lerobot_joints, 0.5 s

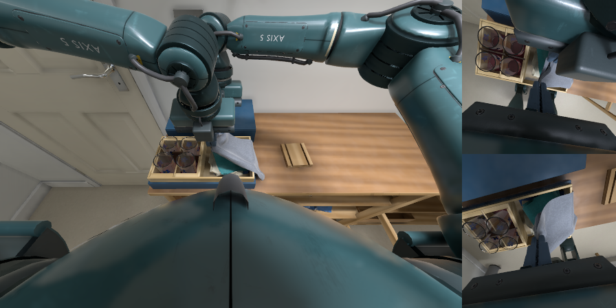R joints 100 8 -96 82 -68 91 73, 415 30 168, -21 0 -98, 0 -100 0, 2. L joints 114 26 -100 125 -84 80 -82, 349 48 190, 21 0 -98, 0 -100 1, 2. Torso joints 377. Base. Head 0 54. Camera 102 0 475, 59 0 -81, 0 -100 0
{"right_j1.pos": 99.8, "right_j2.pos": 7.9, "right_j3.pos": -95.6, "right_j4.pos": 82.2, "right_j5.pos": -67.9, "right_j6.pos": 90.7, "right_j7.pos": 73.3, "right_grip.pos": 2, "left_j1.pos": 113.8, "left_j2.pos": 25.6, "left_j3.pos": -99.6, "left_j4.pos": 124.7, "left_j5.pos": -83.8, "left_j6.pos": 80.0, "left_j7.pos": -82.1, "left_grip.pos": 1, "t1.pos": 376.7, "forward.pos": 0.0, "left.pos": 0.0, "turn_left.pos": 0.0, "pan.pos": -0.1, "tilt.pos": 54.0}

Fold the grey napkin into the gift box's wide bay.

{"right_j1.pos": 98.7, "right_j2.pos": 4.3, "right_j3.pos": -96.1, "right_j4.pos": 79.6, "right_j5.pos": -68.7, "right_j6.pos": 89.6, "right_j7.pos": 74.1, "right_grip.pos": 0, "left_j1.pos": 112.8, "left_j2.pos": 30.3, "left_j3.pos": -101.4, "left_j4.pos": 128.2, "left_j5.pos": -86.2, "left_j6.pos": 79.6, "left_j7.pos": -83.2, "left_grip.pos": 0, "t1.pos": 376.8, "forward.pos": 0.0, "left.pos": -0.1, "turn_left.pos": 0.0, "pan.pos": -0.1, "tilt.pos": 54.0}
